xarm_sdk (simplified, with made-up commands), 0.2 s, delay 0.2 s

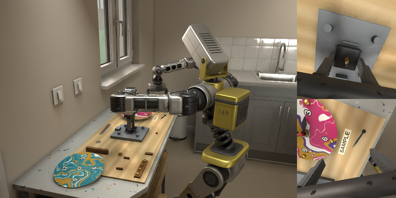R 500 -138 138, -1 0 -100, -56 -83 0, 110. L 456 160 61, 0 0 -100, -44 90 0, 55. Base. Camera -478 1103 651, 62 -73 -30, -76 -65 1
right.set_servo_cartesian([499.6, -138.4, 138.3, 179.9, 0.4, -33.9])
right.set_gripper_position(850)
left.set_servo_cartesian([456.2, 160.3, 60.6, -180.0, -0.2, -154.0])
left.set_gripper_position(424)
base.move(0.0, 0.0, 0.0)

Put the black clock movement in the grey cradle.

right.set_servo_cartesian([499.8, -138.4, 137.9, 179.9, 0.4, -33.9])
left.set_servo_cartesian([456.4, 162.1, 59.7, -179.6, -3.8, -154.5])
left.set_gripper_position(346)
base.move(-0.2, 0.1, 0.0)
